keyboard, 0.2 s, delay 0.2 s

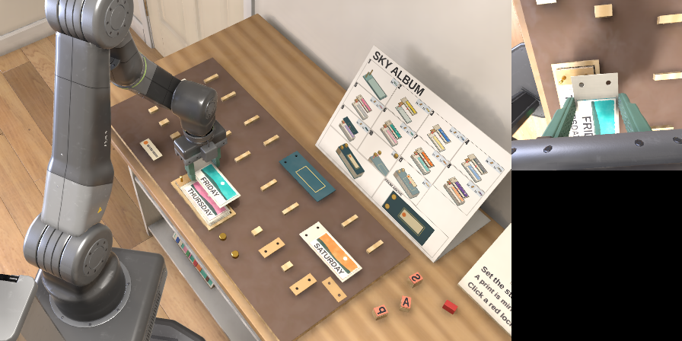R -123 1128 855, 0 100 0, 81 0 59, 57. Base. Camera 1208, 0 80 60, 100 0 0

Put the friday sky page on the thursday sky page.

> a2 f1 s4 x6
